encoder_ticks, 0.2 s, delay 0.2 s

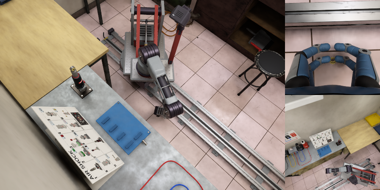R joints -24 98 108 -54 -28 28, 468 192 22, -29 30 -91, 70 71 1, 8, tips 18 -12 131, 18 12 130, -18 13 131, -18 -13 131. Torso joints 23. Base. Camera 1178 -112 1907, -43 5 -90, 0 100 6
1770,3162,3280,1430,1724,2368,8,18,-12,131,18,12,130,-18,13,131,-18,-13,131,23,0,0,2048

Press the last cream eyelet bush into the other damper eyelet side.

1665,3155,3309,1777,1726,2158,8,18,-12,131,18,12,131,-18,3,126,-18,-3,126,23,0,0,2048
